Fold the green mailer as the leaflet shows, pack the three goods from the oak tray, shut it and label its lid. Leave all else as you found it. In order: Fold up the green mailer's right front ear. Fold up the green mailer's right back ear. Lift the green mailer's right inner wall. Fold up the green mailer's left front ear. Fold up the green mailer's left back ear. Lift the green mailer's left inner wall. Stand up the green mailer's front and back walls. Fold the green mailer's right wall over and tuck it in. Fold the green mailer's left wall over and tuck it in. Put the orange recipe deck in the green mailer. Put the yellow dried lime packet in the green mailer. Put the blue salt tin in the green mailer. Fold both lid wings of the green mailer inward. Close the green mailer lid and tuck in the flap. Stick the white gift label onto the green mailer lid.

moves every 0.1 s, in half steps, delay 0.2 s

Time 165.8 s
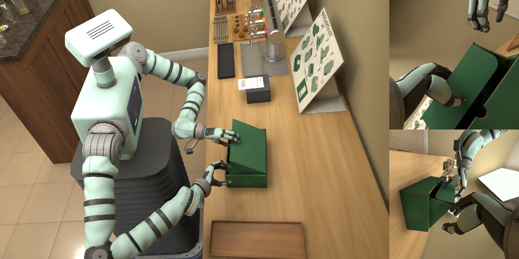C545 R485744429581554523493469595030t512518605i518561606m504561605e393722355 L491751469575565491439574530040t513486604i518431606m503435605e458737554

L491516505501500507500e494506502
L491514505503500513500e494504502
L494508505501500510500e496502501
Lt499497500
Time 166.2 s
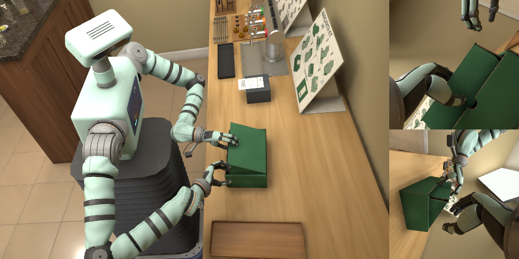C545 R485744429581554523493469595030t512518605i518561606m504561605e393722355 L490754469572568491436571530040t513486604i518432606m503435605e457738554

L500498503t499495499i499505499m500505499
hold
L500498503498500501500t499496500i500504500m500503500
L500494503496502514500t500499500i501500500m500501500
L498490504493504528500t500501500i501499500m500499500
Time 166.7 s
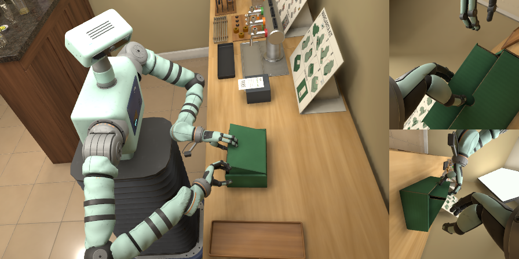C545 R485744429581554523493469595030t512518605i518561606m504561605e393722355 L489755469571570491435570530038t513485604i518433605m503436605e457738555

L497490503491506532500i500499500
L496490501492506531500t500499500e509488511
L496492501497502527500e508490503
L496496501504500523500
